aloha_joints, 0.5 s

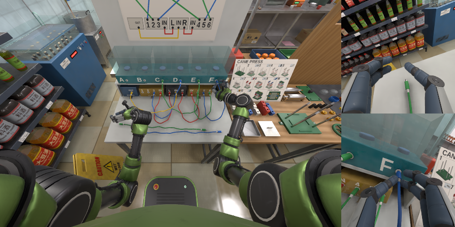R joints 22 15 108 55 -80 27, 708 -320 989, 99 0 -14, 6 -90 42, 5, tips 0 -8 145, 12 19 147, -12 9 145. L joints -14 -1 124 -47 -83 130, 492 335 926, 7 94 -34, 90 -20 -38, 26, tips 0 22 145, 12 -21 146, -12 -21 147. Torso joints 508. Base. Head 0 55. Camera 105 0 1503, 57 0 -82, 0 -100 0
[-0.239, -0.013, 2.159, -0.813, -1.445, 2.270, 0.21, 0.000, 0.022, 0.145, 0.012, -0.021, 0.146, -0.012, -0.021, 0.147, 0.378, 0.259, 1.885, 0.958, -1.394, 0.477, 0.04, 0.000, -0.008, 0.145, 0.012, 0.019, 0.147, -0.012, 0.009, 0.145, 0.508, 0.000, 0.000, 0.000, -0.002, 0.958]

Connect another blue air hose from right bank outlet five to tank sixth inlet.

[-0.239, -0.010, 2.155, -0.813, -1.444, 2.271, 0.21, 0.000, 0.023, 0.146, 0.012, -0.021, 0.146, -0.012, -0.022, 0.147, 0.332, 0.292, 1.893, 0.869, -1.379, 0.671, 0.00, 0.000, 0.002, 0.141, 0.012, 0.019, 0.147, -0.012, -0.011, 0.134, 0.508, 0.000, 0.000, 0.000, -0.002, 0.958]
